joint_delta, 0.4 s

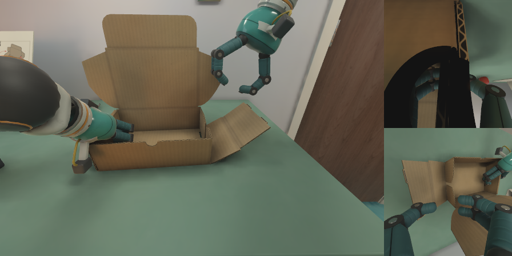R joints 90 65 -65 97 105 -71 -40, 519 -135 142, 0 42 -91, 2 91 42, 36, tips 0 -28 129, 12 24 130, -12 25 130. L joints 68 55 -71 119 13 -74 -5, 542 141 24, 75 -4 -66, 8 100 2, 4, tips 0 15 129, 12 -7 130, -12 -7 130. Torso joints 436. Base. Head -7 28. Camera 193 -11 221, 88 -10 -47, -12 -99 0

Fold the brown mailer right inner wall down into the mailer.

R493549480476490459437494t500505500i500498500m500498500 L481494489495445503518496t500492495i500507497m500506497
